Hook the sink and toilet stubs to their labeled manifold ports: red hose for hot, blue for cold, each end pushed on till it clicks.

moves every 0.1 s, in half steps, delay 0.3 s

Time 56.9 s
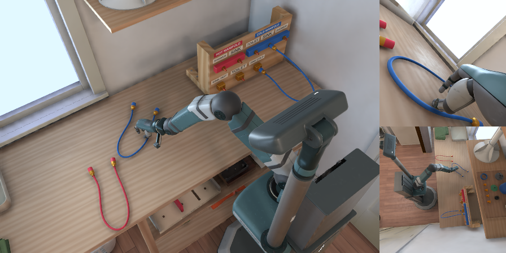C553 R431817483471594518421466551009t516530624i515565625m506544574e520711430

R601502515497514496500
R603504516497514496500
R603504518497516496500
R601504519491516491500
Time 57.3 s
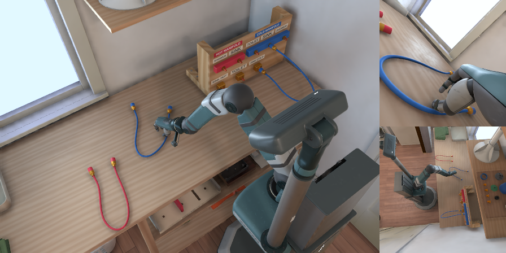C553 R455817486475595519426469560011t515528624i515565625m506544574e531702431

R600504521488518485500
R602504522486518484500t498497501
R602504522485520485500
R604504516486520488500
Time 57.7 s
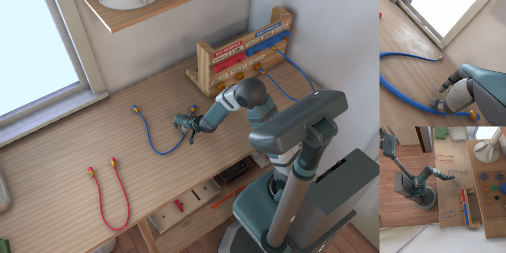C553 R477817488482597517432475569011t515528624i515565625m506544574e541697430

R609504512486520488500
R611504509488522489500
R612504507487524491500t498498500
R613502505487524491500
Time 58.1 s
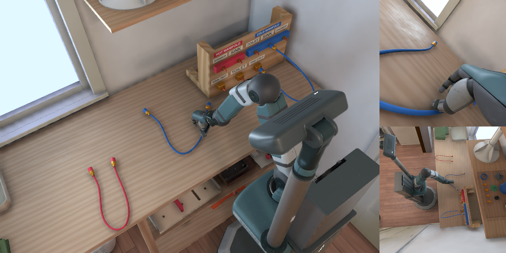C553 R496818491492599510440488579011t515528625i515565625m506544574e548693430

R611500504487524491500
R608498505488526493500t500500499
R608498505489526494500t501502499
R607498507491526495500
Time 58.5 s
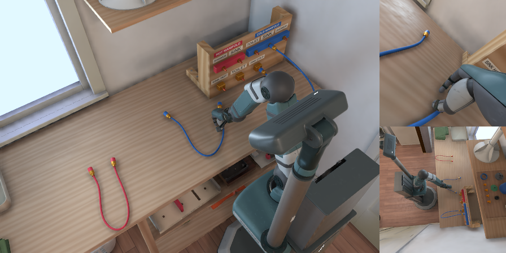C553 R519818491500600500454500589012t514527625i515565625m506544574e557690427

R605498510493528496500t501501500
R606498513495528497500
R603498514496528498500
R596500515498526499500
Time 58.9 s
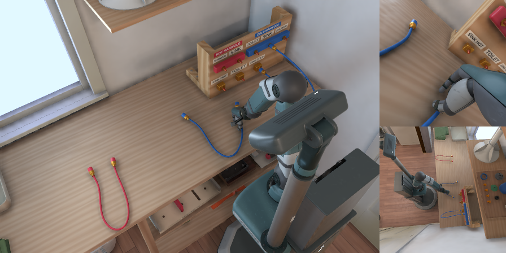C553 R544818491502600490475510596011t515528624i515565625m506544574e567688425

R585500515501524498500
R568500513503518499500
R551496511503512499500
R525478504
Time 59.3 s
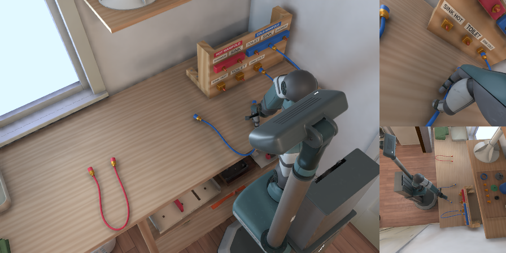C553 R564818494500599488495512599011t515529624i515564625m506544574e572687425

R504462500
R498472499
R500490500500500500500
hold
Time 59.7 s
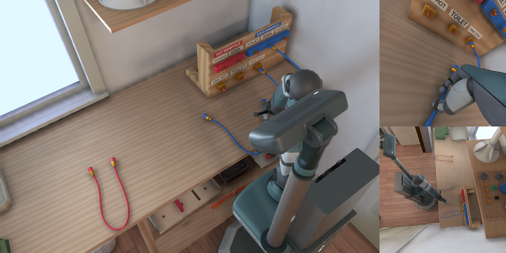C553 R572815495499599489503511599011t515528624i515564625m506544574e574686421

R500500500
hold
hold
hold
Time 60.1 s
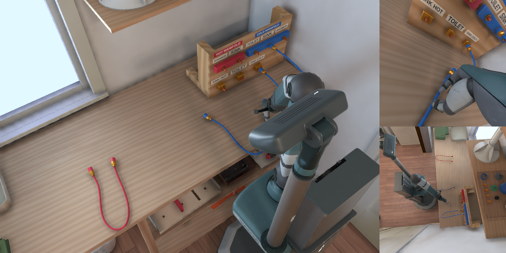C553 R572812495499599489502511599011t515528624i515564625m506544574e574686420

R497500501
hold
R500500500
hold
hold
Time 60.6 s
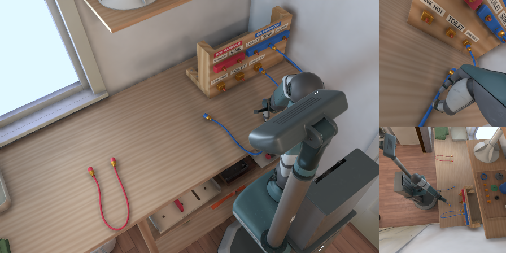C553 R571812495499599489502511599011t515528624i515564625m506544574e574686420

R500486504500502500500t500499500i500502500
R502474510501506503500
R507470522500512504500
R514472534498518508500
R520478551498526512500
R525484565501534516500
